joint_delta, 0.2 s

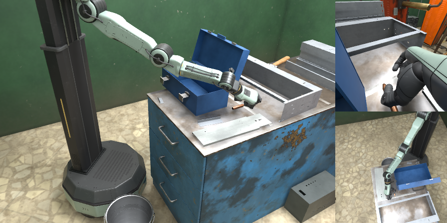R joints 0 56 26 37 -50 -6, 879 142 842, -6 55 -83, 100 3 -5, 27, tips 22 24 129, 22 89 130, 8 53 90, -13 48 80. Torso joints 597. Camera 848 -1235 1642, -24 80 -55, 96 30 0

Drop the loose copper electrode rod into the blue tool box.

R489478514494514505501t500500500i500501500m500500500r500500500
